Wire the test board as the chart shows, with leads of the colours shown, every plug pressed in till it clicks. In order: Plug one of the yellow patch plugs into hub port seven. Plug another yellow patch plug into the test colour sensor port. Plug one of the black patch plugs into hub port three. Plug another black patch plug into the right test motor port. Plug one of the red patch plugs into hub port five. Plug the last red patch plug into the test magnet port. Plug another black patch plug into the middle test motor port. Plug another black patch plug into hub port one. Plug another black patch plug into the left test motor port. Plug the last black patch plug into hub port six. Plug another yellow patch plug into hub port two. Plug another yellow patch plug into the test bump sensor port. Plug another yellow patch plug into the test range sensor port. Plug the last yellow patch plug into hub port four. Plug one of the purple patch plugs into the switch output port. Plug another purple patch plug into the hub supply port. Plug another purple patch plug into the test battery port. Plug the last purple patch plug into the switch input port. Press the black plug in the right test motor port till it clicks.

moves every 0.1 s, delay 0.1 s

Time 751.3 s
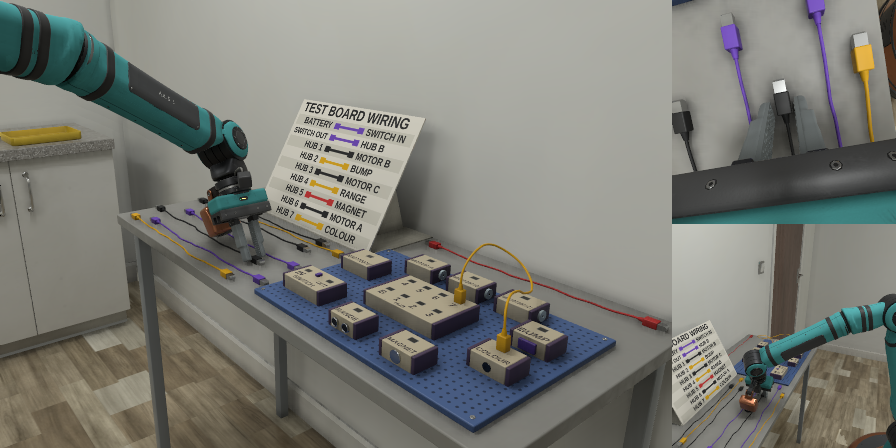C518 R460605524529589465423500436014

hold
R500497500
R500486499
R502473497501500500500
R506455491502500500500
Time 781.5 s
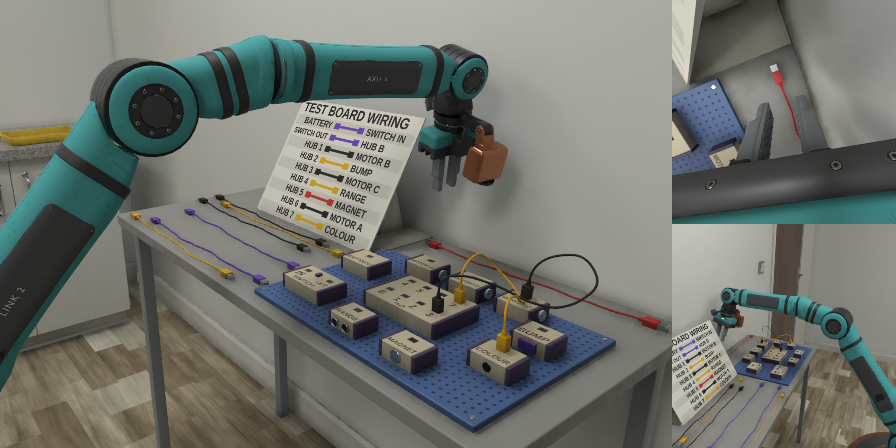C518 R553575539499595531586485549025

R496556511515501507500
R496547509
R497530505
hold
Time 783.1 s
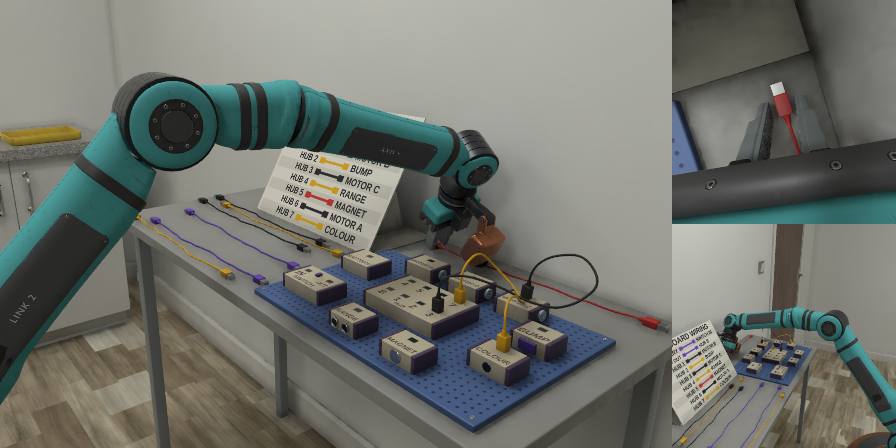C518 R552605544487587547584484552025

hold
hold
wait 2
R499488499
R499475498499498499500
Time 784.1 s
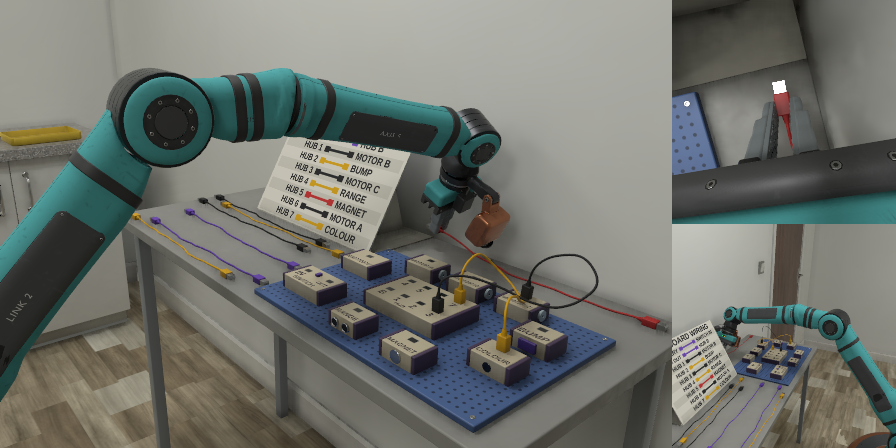C518 R552594542487588545578481559014

R500466489498479486500
R499469488498479486500
R498472486499479486500
R497474483499479486500
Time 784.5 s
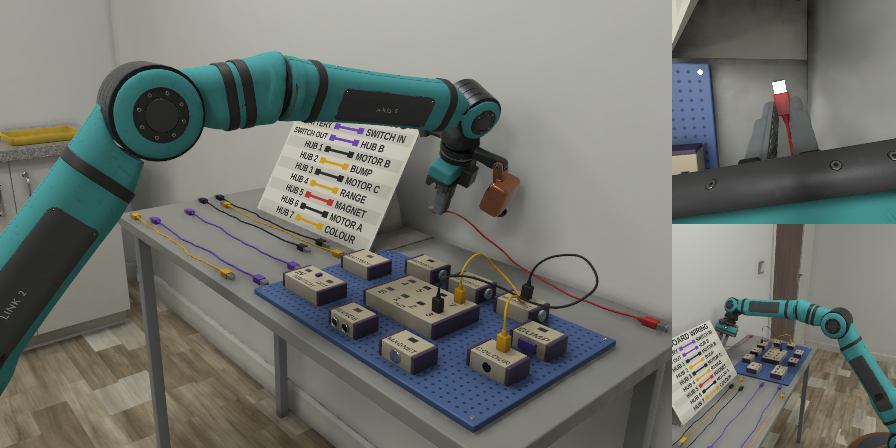C518 R552583539491591540560473575014

R495476481500479485500
R494478478500479485500
R492482476500480484500
R492486474500480484500
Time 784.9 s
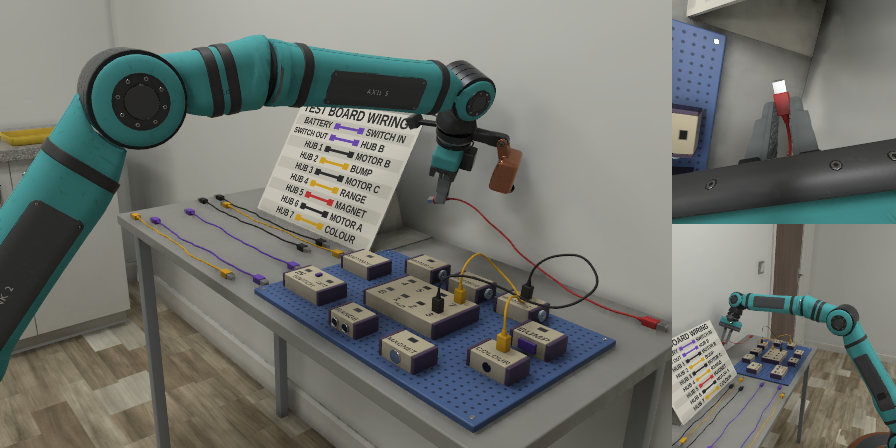C518 R551576533496592539536465587014

R490489473501480484500
R490491472501480484500
R489493470502481483500
R488494468502481483500
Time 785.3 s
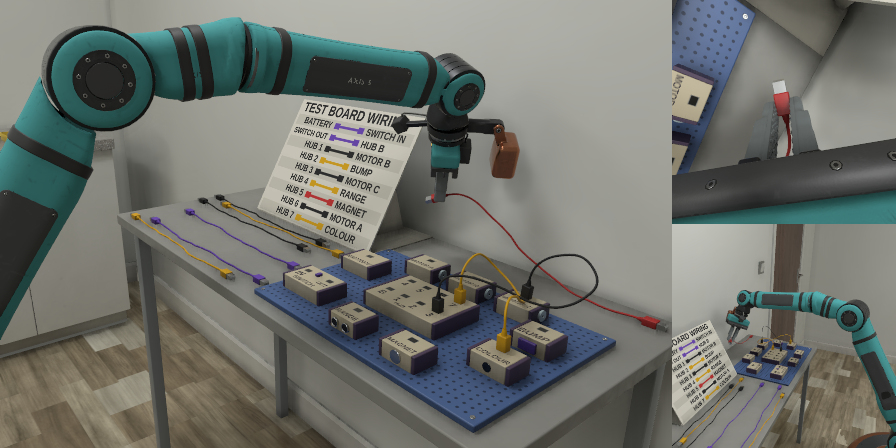C518 R548573524504592539510460591014

R487494466502482482500
R486495465502483481500
R485495464503484481500
R484495462503484480500
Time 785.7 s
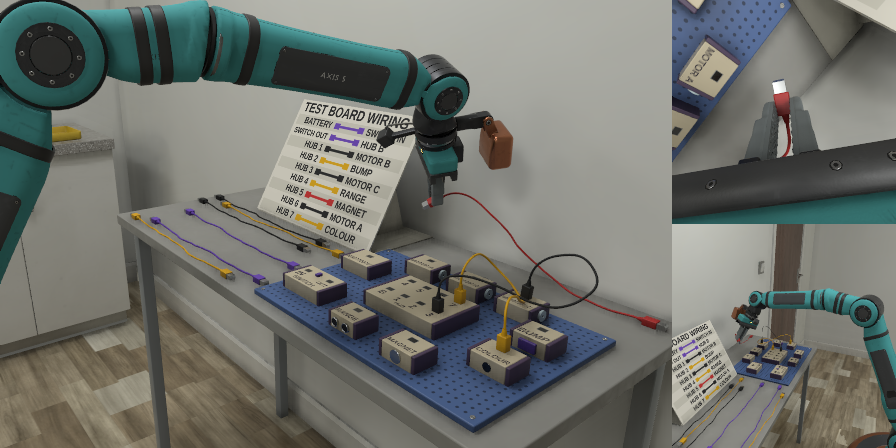C518 R544572513515589544480459589014

R484495459503485479500
R483495457503487478500
R481495455503489478500
R481495453503490477500
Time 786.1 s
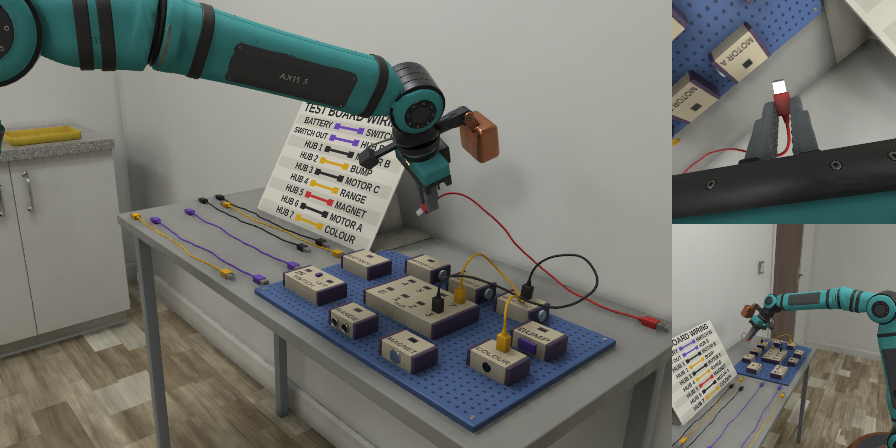C518 R539571500527582550458463583014

R480495452502492476500
R480496450501494475500
R479498449500496475500
R479502450499497475500
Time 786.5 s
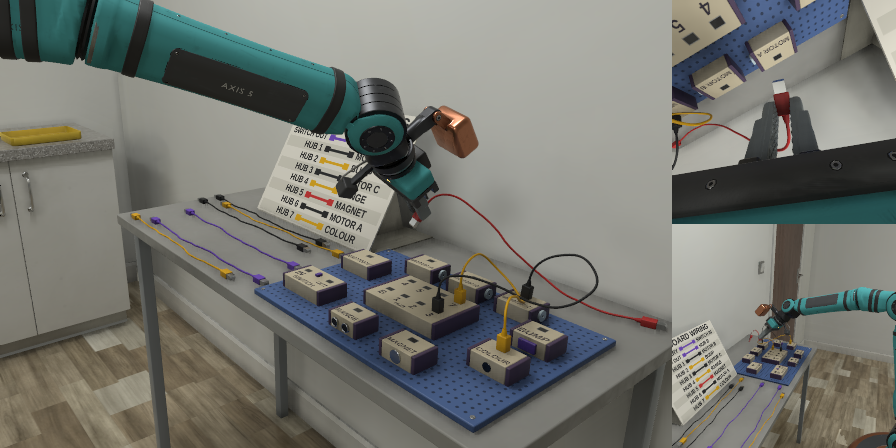C518 R533570485544572555443475578014

R482511456498498475500
R488521464497500475500
R503534478497501479500
R519543491496502483500
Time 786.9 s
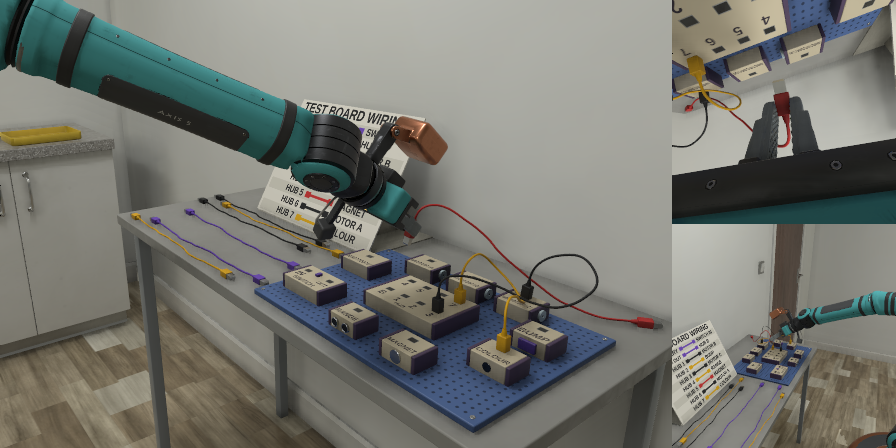C518 R529574474558560555438490578014

R525544500497501490500
R523539504
R513524503
hold
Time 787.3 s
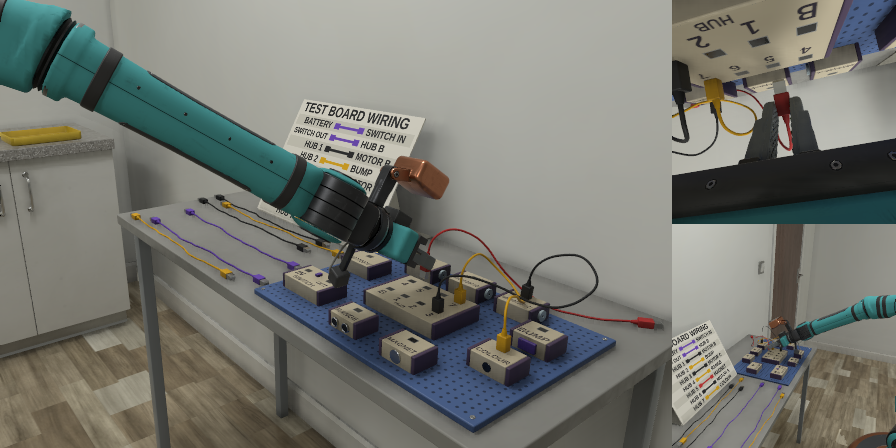C518 R536588474565555552438499578014

R501503500500500499500
hold
hold
hold
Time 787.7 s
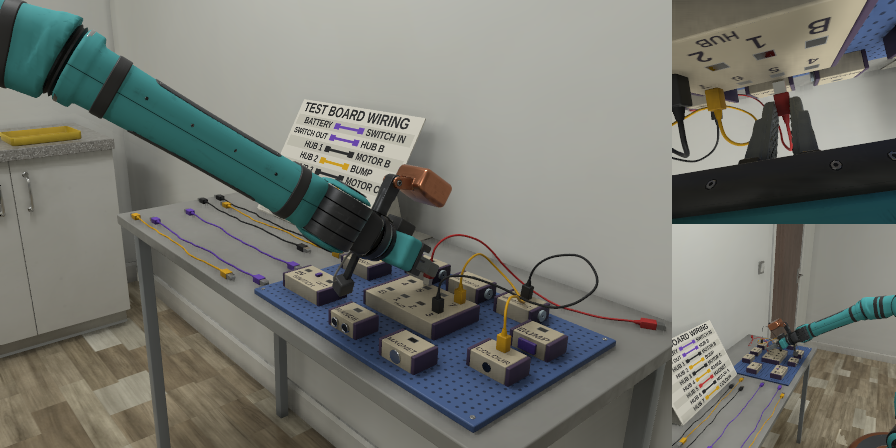C518 R537589474566554552438500578014

hold
hold
R499500500500500500506
R499501500
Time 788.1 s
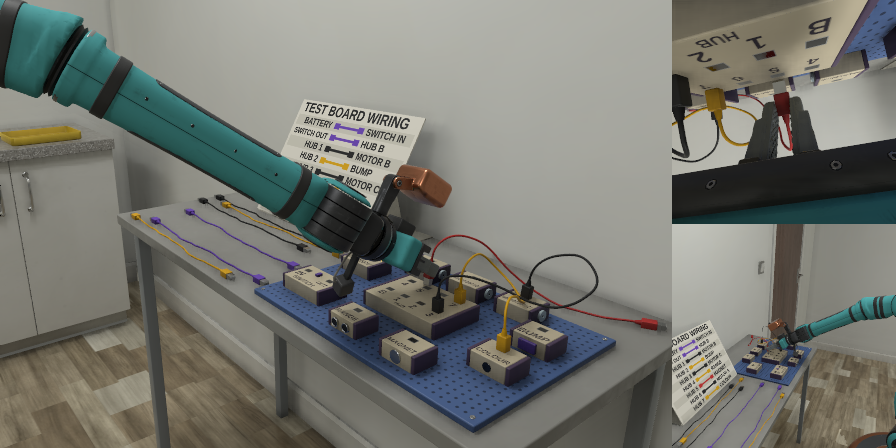C518 R537590474566554552438500578014

R499502500
R498503499
R498503499
R498502499
